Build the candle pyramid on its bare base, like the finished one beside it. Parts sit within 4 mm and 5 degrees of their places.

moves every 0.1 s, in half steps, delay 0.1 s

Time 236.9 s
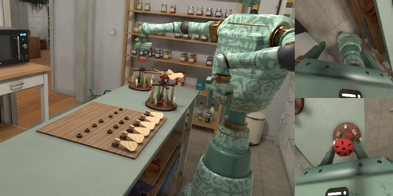C517 R498569695500600499407500538057e570504694 L585586506500600500462500592110e617514443

R513504554
R508510530500504500500
R503510511
hold
hold
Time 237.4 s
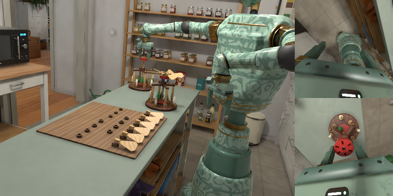C517 R500570705500600499409500542057e572504695 L585586506500600500462500592110e617514443

hold
hold
hold
R499498498
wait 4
R500504500
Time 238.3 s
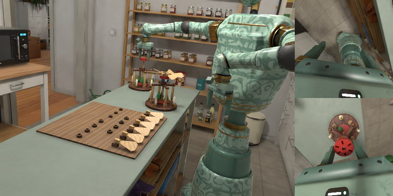C517 R500570705500600500409500542057e572504695 L585586506500600500462500592110e617514443

R500506500501498498500
R500508500
R500510500
R500510500
R500510500
